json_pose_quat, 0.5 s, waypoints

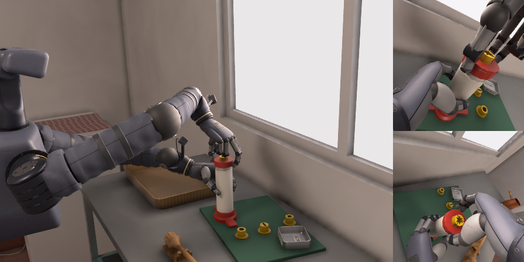R 637 -87 216, 0 0 -100, 52 -85 0, 65, tips 15 6 125, 24 87 126, 7 87 126, -10 40 66, -21 39 59. L 640 -86 116, 15 -85 -50, -98 -17 0, 44, tips 16 -14 124, 23 -72 125, 7 -75 125, -10 -43 56, -22 -42 51. Base. Camera 12 -1266 725, 39 87 -29, 90 -43 -5
{"right": {"position": [0.637, -0.087, 0.216], "rotation": [0.000, -0.963, -0.271, -0.003], "gripper": 0.065, "thumb": [0.015, 0.006, 0.125], "index": [0.024, 0.087, 0.126], "middle": [0.007, 0.087, 0.126], "ring": [-0.010, 0.040, 0.066], "little": [-0.021, 0.039, 0.059]}, "left": {"position": [0.640, -0.086, 0.116], "rotation": [0.320, 0.663, -0.558, 0.384], "gripper": 0.044, "thumb": [0.016, -0.014, 0.124], "index": [0.023, -0.072, 0.125], "middle": [0.007, -0.075, 0.125], "ring": [-0.010, -0.043, 0.056], "little": [-0.022, -0.042, 0.051]}, "base": [0.000, 0.000, 0.000]}

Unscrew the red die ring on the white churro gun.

{"right": {"position": [0.635, -0.085, 0.215], "rotation": [0.000, -1.000, -0.003, 0.001], "ring": [-0.010, 0.040, 0.065], "little": [-0.021, 0.039, 0.058]}, "left": {"position": [0.641, -0.085, 0.113], "rotation": [0.316, 0.666, -0.559, 0.380], "gripper": 0.030, "thumb": [0.019, -0.061, 0.106], "index": [0.021, -0.050, 0.118], "middle": [0.006, -0.053, 0.119], "ring": [-0.010, -0.043, 0.055]}, "base": [0.000, 0.000, 0.001]}
